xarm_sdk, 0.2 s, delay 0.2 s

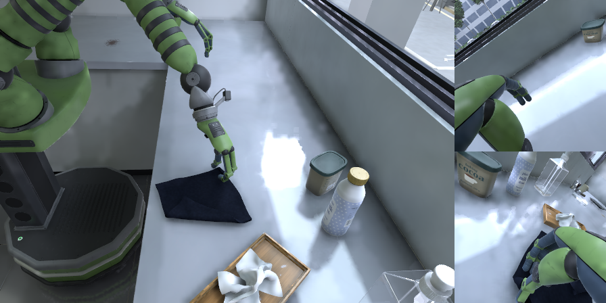R 659 -400 30, -1 2 -100, 46 -89 -2, 34, tips 15 16 147, 23 66 144, 6 66 143. L 568 -37 221, 0 0 -100, -100 0 0, 118, tips 15 27 141, 23 -110 144, 6 -110 144. Camera 596 -985 587, 11 76 -64, 99 -9 6
right.set_servo_cartesian([658.6, -400.1, 30.3, -178.8, 0.1, 27.2])
right.set_gripper_position(247)
right.move_thumb(14.9, 16.4, 146.5)
right.move_index(23.3, 65.6, 143.6)
right.move_middle(6.4, 65.8, 143.4)
left.set_servo_cartesian([568.2, -36.5, 221.4, 179.9, 0.1, -90.0])
left.set_gripper_position(850)
left.move_thumb(15.1, 27.5, 140.9)
left.move_index(23.2, -110.2, 143.8)
left.move_middle(6.1, -110.3, 143.7)

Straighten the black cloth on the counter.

right.set_servo_cartesian([623.0, -426.0, 63.8, -178.8, 0.1, 19.0])
right.set_gripper_position(251)
right.move_thumb(14.9, 15.8, 146.2)
right.move_index(23.4, 65.4, 143.6)
right.move_middle(6.4, 66.2, 143.2)
left.set_servo_cartesian([567.9, -35.9, 221.6, 179.9, 0.1, -90.0])
